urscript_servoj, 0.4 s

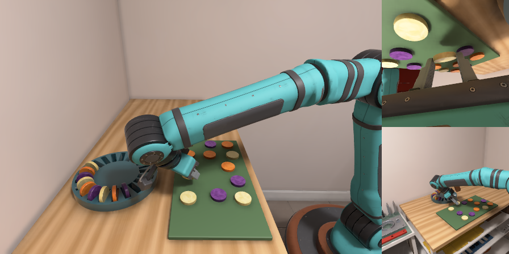R joints -10 18 87 -26 105 139, 734 21 61, -40 -50 -77, 78 -63 0, 43. Base. Camera 757 516 455, -5 -89 -45, -100 5 1
servoj([-0.1715, 0.3202, 1.5208, -0.4519, 1.8249, 2.4242])
rq_move(156)
set_base([0.000, 0.000, 0.0000])

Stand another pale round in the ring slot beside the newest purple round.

servoj([-0.1102, 0.2857, 1.4533, -0.2453, 1.6553, 2.3897])
rq_move(165)
set_base([0.000, 0.000, 0.0001])
